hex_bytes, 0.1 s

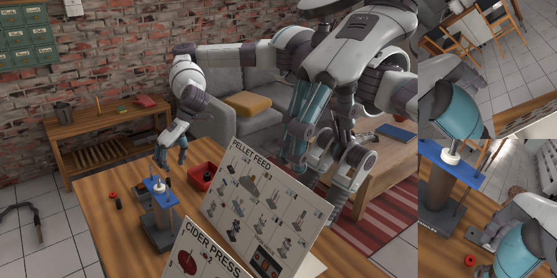R -151 648 931, 0 100 -1, -85 -1 -53, 36, tips 22 30 153, 34 86 155, 9 87 154. L 150 217 369, 0 100 0, 76 0 65, 119, tips 21 14 152, 30 -130 154, 6 -130 154. Base. Camera 793, -2 51 86, 100 3 0

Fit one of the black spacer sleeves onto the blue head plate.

7538108A2800800800B2D800800800800800800800800800800800800800800800000800800800800800800800800800800800800
